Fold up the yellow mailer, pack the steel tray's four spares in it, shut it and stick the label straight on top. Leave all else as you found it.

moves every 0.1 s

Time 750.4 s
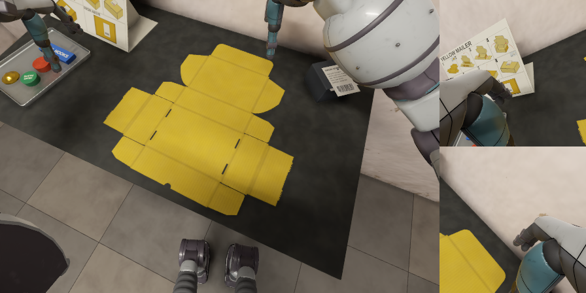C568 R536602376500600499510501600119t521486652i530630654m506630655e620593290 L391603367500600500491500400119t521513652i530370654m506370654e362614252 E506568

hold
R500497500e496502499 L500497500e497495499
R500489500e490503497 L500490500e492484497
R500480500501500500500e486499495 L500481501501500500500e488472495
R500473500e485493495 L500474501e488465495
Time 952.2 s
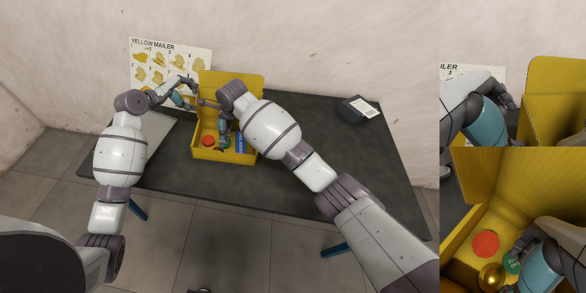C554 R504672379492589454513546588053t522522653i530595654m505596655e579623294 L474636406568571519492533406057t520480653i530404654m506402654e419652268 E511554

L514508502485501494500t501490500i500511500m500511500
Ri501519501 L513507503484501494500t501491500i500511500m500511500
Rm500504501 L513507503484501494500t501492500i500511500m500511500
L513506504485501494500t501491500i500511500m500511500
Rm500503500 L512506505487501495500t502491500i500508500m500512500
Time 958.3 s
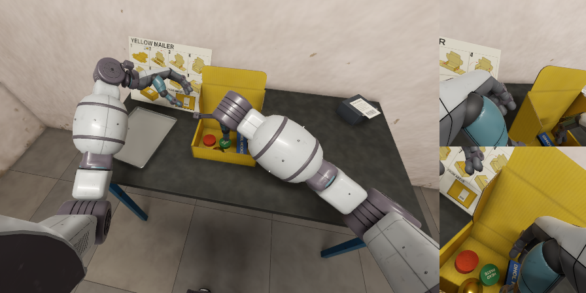C554 R508648375501600504518496598052t522522653i530595655m506594655e595625284 L463630400571565472465499406062t522483653i530401655m505401654e409640286 E511554

R506449497508500498500e508488509 L488519476501519502500
R506446499506500498500e506484513 L488518476502518502500
R506446499506500499500e506483514 L488519476502518502500
R506446498506500499500e505483515 L489519476502519502500
R506446498506500498500e503482516 L491520476502519502500
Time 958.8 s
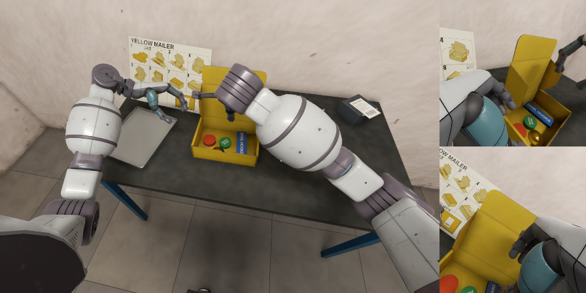C554 R512619374503599517518483597052t522522654i530594655m506594655e599617290 L456639386556569454436501423062t522483653i530401655m505401654e402638286 E511554

R505446500506500498500e502480517 L496524477502518502500
R505448504506500499500e501478518 L504528478501515502500
R507453515e499477521 L517533483500510502500
R509460528500500500500e495476523 L524534489500505501500
R510472543496500500500e491475523 L522530495
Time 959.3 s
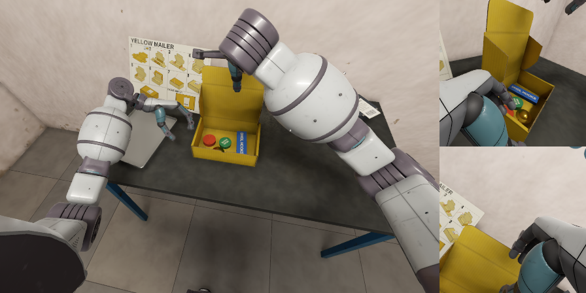C554 R515593383504597523518477596052t522522654i530594655m506594655e598605300 L462654377545571445423500437062t522483653i530401655m505401654e402640284 E511554

R509485550494500501500e489478521 L514528497
R507501549494500501500e489485515 L506526499
R505512540495500501500e491493508 L501523499
R503510522e496498503 L501513499m500498501
R502505507500500501500 Lm500498501
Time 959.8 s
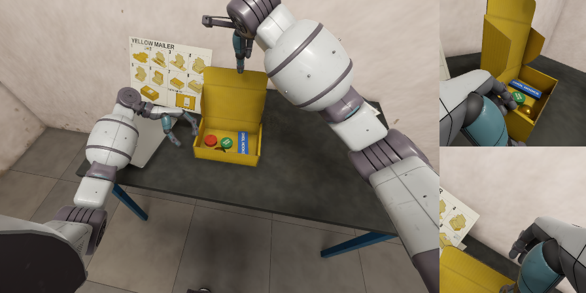C554 R518594402503599514518486597052t522522654i530594655m506594655e594597308 L464662377546571446423502436061t522483653i532401654m506402654e406642282 E511554

hold
Li497500501m500498501
R500501502
Li496500500
R501501502
R502501503 Li495500500
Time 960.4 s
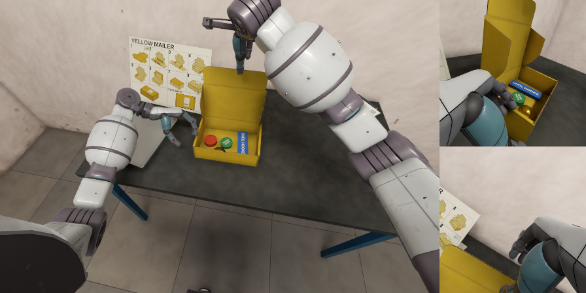C554 R518594402502599514518486597052t522522654i530594655m506594655e594598308 L464662377547570447423503436062t522483653i532401655m506401655e406642282 E511554

Li495500500
L502508499i495500500
Li495500500m501498500
Ri500499500 Li494500500
R500504502t500504500i500495500m500496500
R501510503t500505500i500494500m500495500 Li494500500
R502515504501500500500t500505500i500494500m500495500 Li494500500
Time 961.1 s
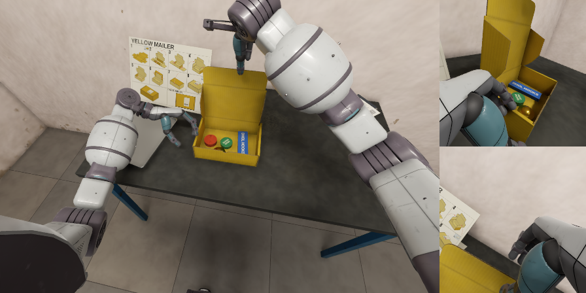C554 R518595402502599514518486597048t522523654i530591655m506592655e594599308 L464662377547570447423504436061t522483653i531401655m505401655e406642282 E511554

R502516504t500505500i500494500m500495500 Lm502498500
R502516504501499499500t500504500i500494500m500495500 Li494500500m502497500
R502516505501499499500t500505500i500494500m500495500
R502516505501500500500t500505500i500494500m500495500 Li494500500
R501516504501500500500t499505500i500494500m500495500
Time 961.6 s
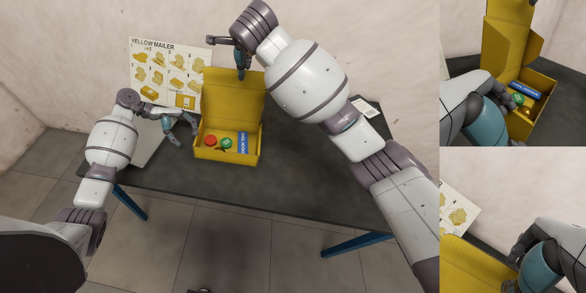C554 R520604404503599516518484597031t522531654i529581655m506584655e595603304 L464662377547570447423504436061t522483653i530401655m506402654e406642282 E511554

R501511503t499505500i500494500m500495500
R500506503501500500500t500505500i500494500m500495500
Rt500506500i500494500m500495500
Rt500506500i500494500m500495500
Rt500506500i500494500m500495500 Lm500496501
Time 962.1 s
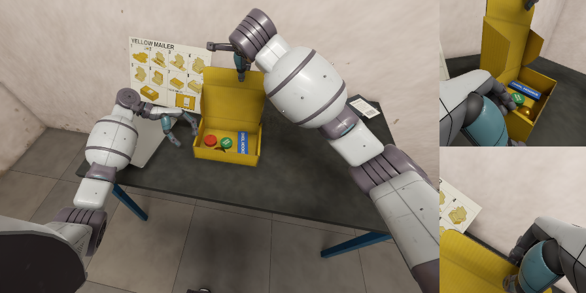C554 R520607404503598517517482597014t521539654i529572655m506576655e596604303 L464662377547570447423504436061t522483653i530401655m506402654e406642282 E511554

Rt500506500i500493500m500495500
Rt500506500i500494500m500495500
Rt500506500m500495500
Rt500506500m500495500
Rt500501499i500498499m500494500 Lm500495500
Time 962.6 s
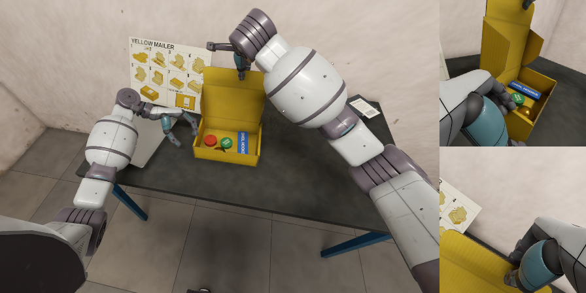C554 R520607404503598518517482597002t522546654i530566656m506569655e596604303 L464662377547570447423504437061t522483653i530401655m506401654e406642282 E511554

R500502499504500499500t501509497i500491497m500498499
R499504494512500498500t502522491i499482493m500495496
R499506491517500497500t504535485i499476489m501492494e516514480 Lm500495501
R499507490519500496500t504536484i499475488m501491495e516515479 Li495500499
R499509491519500496500e514517478
